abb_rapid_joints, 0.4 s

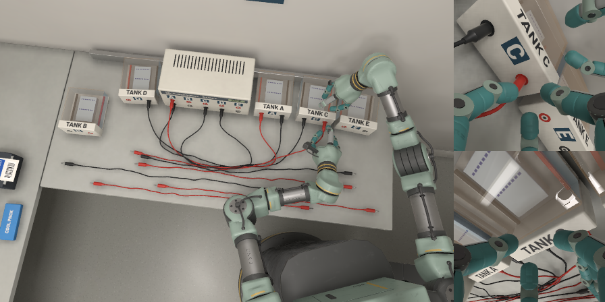R joints 76 15 -36 45 107 -126 -108, 675 -165 123, 5 37 -93, -99 14 0, 33, tips 0 -21 147, 26 20 150, -18 10 147. L joints 62 5 -86 100 26 -88 -78, 578 -148 77, 83 -36 -42, 39 -17 91, 26, tips 0 21 147, 18 -10 147, -18 -10 147. Torso joints 310. Base. Camera 301 273 1242, 24 -6 -97, -23 -97 0
T_ROB_R: MoveAbsJ [75.6,15.1,-36.2,44.8,107.3,-126.4,-108.3], vmax, fine, tool0;
T_ROB_R: g_MoveTo 33.1;
T_ROB_R: Set_thumb [0.0,-20.6,146.7];
T_ROB_R: Set_index [25.9,19.6,149.7];
T_ROB_R: Set_middle [-17.9,10.2,147.0];
T_ROB_L: MoveAbsJ [62.3,4.8,-86.4,100.1,26.3,-87.8,-78.3], vmax, fine, tool0;
T_ROB_L: g_MoveTo 25.6;
T_ROB_L: Set_thumb [0.0,20.6,146.9];
T_ROB_L: Set_index [18.0,-10.1,146.8];
T_ROB_L: Set_middle [-18.4,-10.3,146.7];
Set_torso [309.6];
Set_base [0.0,0.0,0.0];

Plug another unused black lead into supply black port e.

T_ROB_R: MoveAbsJ [75.9,15.4,-37.5,44.8,108.1,-125.7,-108.4], vmax, fine, tool0;
T_ROB_R: g_MoveTo 25.2;
T_ROB_R: Set_thumb [0.0,-21.0,146.8];
T_ROB_R: Set_index [18.3,10.6,146.7];
T_ROB_R: Set_middle [-17.8,10.1,147.0];
T_ROB_L: MoveAbsJ [62.3,4.8,-86.4,100.1,26.2,-87.9,-78.3], vmax, fine, tool0;
T_ROB_L: g_MoveTo 25.5;
T_ROB_L: Set_thumb [0.0,20.3,146.8];
T_ROB_L: Set_index [18.1,-10.0,146.7];
T_ROB_L: Set_middle [-18.3,-10.0,146.5];
